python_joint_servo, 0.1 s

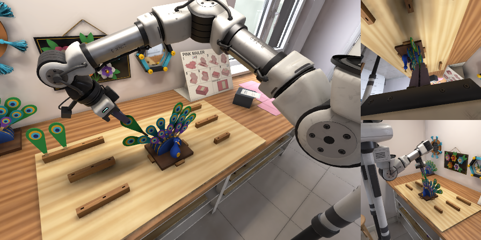R joints 1 112 -113 89 -72 104 -10, 677 229 196, 1 -58 -82, 100 0 1, 1. Torso joints 627. Base. Camera 235 367 527, 61 -52 -59, -60 -80 8
arm.servo_j([0.012, 1.959, -1.970, 1.549, -1.265, 1.818, -0.178])
arm.gripper.move(0.001)
torso.move(0.627)
base.move(0.000, 0.000, 0.000)

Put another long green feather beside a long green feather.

arm.servo_j([0.005, 1.960, -1.995, 1.589, -1.258, 1.852, -0.147])
arm.gripper.move(0.000)
